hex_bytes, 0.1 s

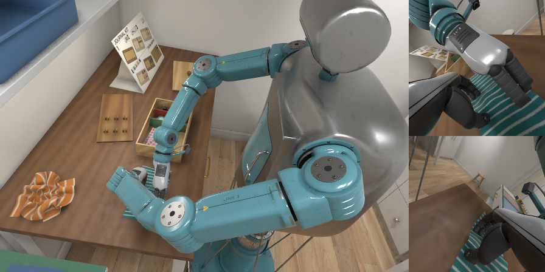R -40 838 526, 0 100 0, -12 0 -99, 44, tips 15 19 124, 21 76 125, 4 79 124. L -122 838 536, 0 100 0, -10 0 -100, 44, tips 15 -18 124, 21 -77 125, 4 -79 125. Base. Camera 853, 10 70 71, 99 -14 0

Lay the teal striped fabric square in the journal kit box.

800800800800800800D7E8008008008007ED8018007E3801800800800800800800C968037F2801800812801800816803800800800
